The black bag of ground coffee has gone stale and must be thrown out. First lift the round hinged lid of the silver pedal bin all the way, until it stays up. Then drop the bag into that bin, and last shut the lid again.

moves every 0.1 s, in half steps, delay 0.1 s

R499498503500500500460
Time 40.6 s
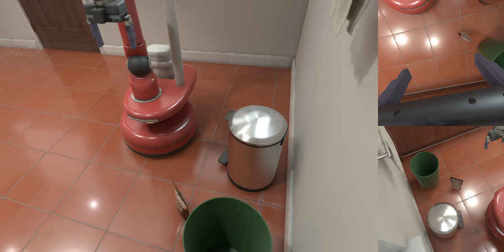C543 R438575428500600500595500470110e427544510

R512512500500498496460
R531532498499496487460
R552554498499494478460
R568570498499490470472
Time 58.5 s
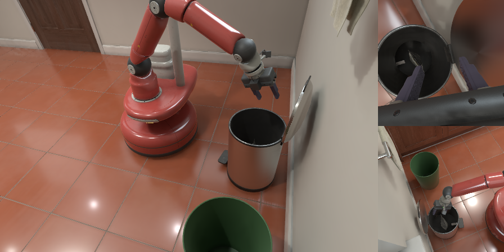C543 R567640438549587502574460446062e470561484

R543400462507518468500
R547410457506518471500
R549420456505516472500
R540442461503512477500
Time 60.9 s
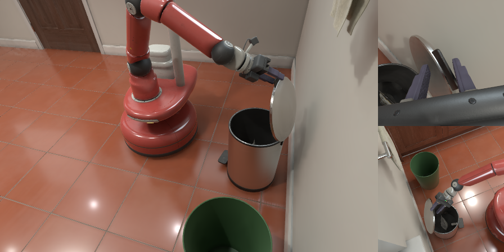C543 R569622437587550501541431440040e449556476

R414550551485480478497e459494496
R420560546484480479500
R425568543482480480497
R432576539480482481500
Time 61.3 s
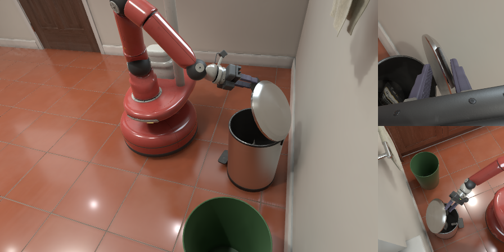C543 R551633448593537509537419454033e438554475

R438582536478482482497
R443590530477482483500
R452596525474484483495
R462600522472484484500
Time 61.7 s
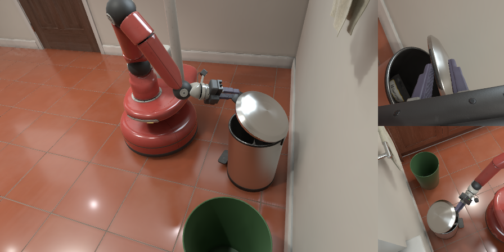C543 R537650455595526516530409472027e437561463

R469600518471486486500
R477592513472488488500
R486580508475490489500
R493560504482494492500
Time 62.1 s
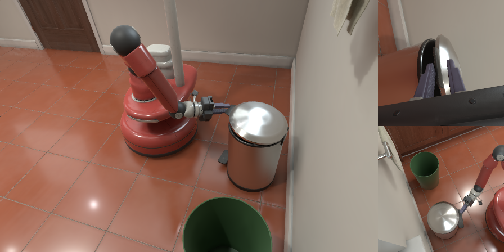C543 R530672458596519521521403493022e440579444

R497540502488496495500
R498520501
R499506498497500499500
R500498500
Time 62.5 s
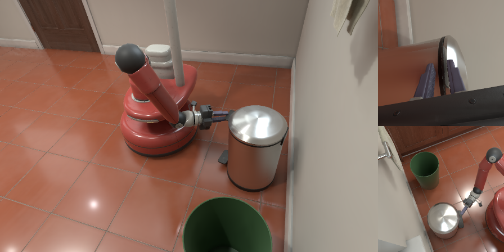C543 R529681459596517522517401503022e442590437

hold
R496498500500500500524
R475494496
R453488490
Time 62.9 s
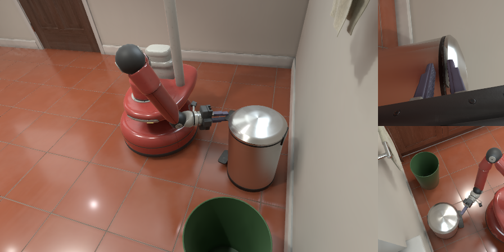C543 R529681459596517522517401504026e442590437

R436474486
R432460486
R442444487
R456432491
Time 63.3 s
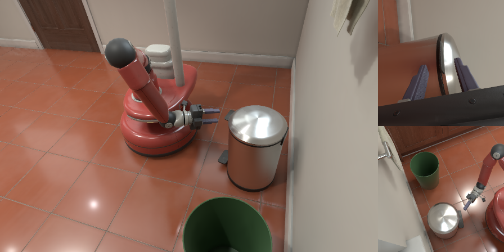C543 R517677456596517522517402504046e433583440

R467436496
R477448497
R487470498
hold
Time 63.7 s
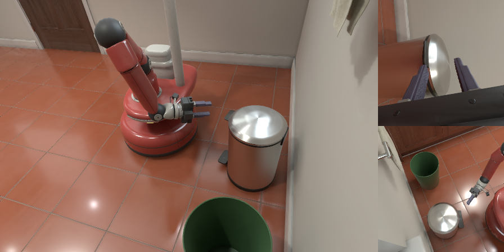C543 R509664454596517522517402504046e427571450

R500498500500500500500
hold
hold
hold
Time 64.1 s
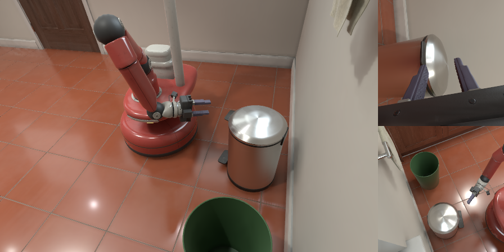C543 R509663454596517522517402503046e427570451

hold
hold
hold
hold
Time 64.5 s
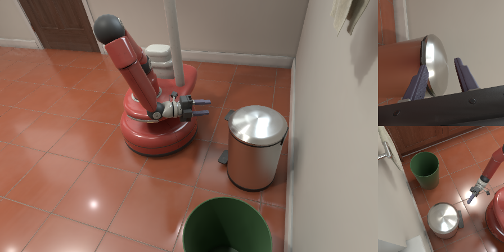C543 R509663454596517522517402503046e427570451

done
